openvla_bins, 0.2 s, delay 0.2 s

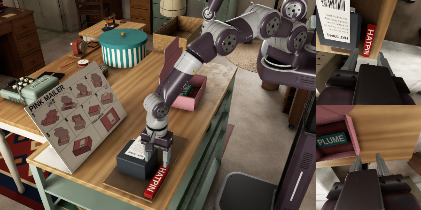R 261 -282 1576, -1 83 57, 36 -53 77, 44. L -2 187 987, 0 83 56, 91 23 -35, 58. Base. Camera 1689, 0 -83 -56

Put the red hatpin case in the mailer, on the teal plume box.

128 128 128 128 128 128 120 122 147 126 127 128 128 137 128 128 128
